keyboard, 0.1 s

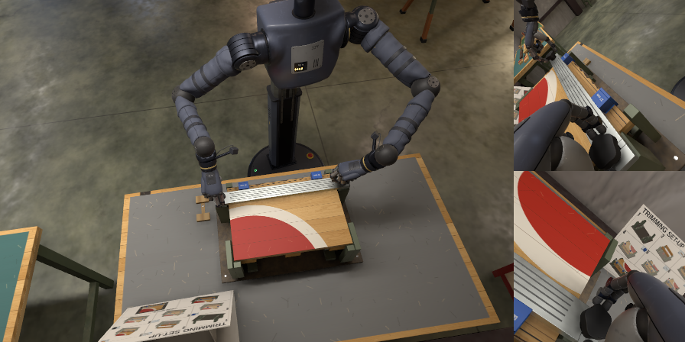R -197 1120 552, 0 100 1, 16 1 -99, 45, tips 14 17 124, 23 77 126, 6 76 125, -10 40 64, -22 40 56. L 293 1117 616, 1 100 0, 100 -1 -7, 45, tips 15 -16 124, 24 -77 125, 6 -76 125, -10 -41 64, -22 -40 58. Base. Camera 1339, -4 86 51, 100 5 0

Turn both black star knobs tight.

R> a1 s1 q4 x13 thumb 0 9 0 index 0 -9 0 middle 0 -9 0 L> d1 w1 q9 ring 0 0 1
